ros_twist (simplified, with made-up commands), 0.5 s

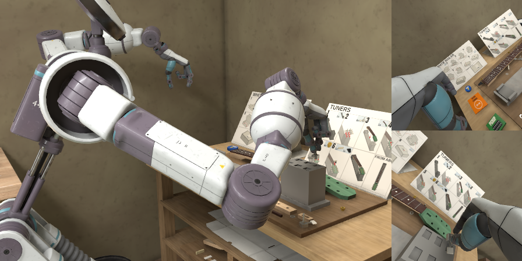R 780 -216 204, 10 -13 -99, 98 15 8, 0, tips 21 48 153, 25 70 155, 9 54 87. L 561 515 353, 0 0 -100, -100 0 0, 42, tips 21 -15 153, 21 -100 155, 9 -54 93. Base. Camera -19 -1274 566, 33 92 -23, 94 -35 -4

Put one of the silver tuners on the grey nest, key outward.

right_twist: {linear: {x: -0.123, y: 0.085, z: -0.013}, angular: {x: 0.00, y: 0.00, z: -0.51}}
right_gripper: {position: 0.000}
right_thumb: {thumb_x: -0.002, thumb_y: -0.002, thumb_z: 0.001}
right_index: {index_x: 0.000, index_y: 0.000, index_z: 0.000}
right_middle: {middle_x: 0.000, middle_y: 0.000, middle_z: 0.000}
left_twist: {linear: {x: 0.000, y: 0.000, z: 0.000}, angular: {x: 0.00, y: 0.00, z: 0.00}}
left_gripper: {position: 0.042}
left_thumb: {thumb_x: 0.000, thumb_y: 0.000, thumb_z: 0.000}
left_index: {index_x: 0.000, index_y: 0.000, index_z: 0.000}
left_middle: {middle_x: 0.000, middle_y: 0.000, middle_z: 0.000}
cmd_vel: {linear: {x: 0.000, y: 0.000}, angular: {z: 0.000}}
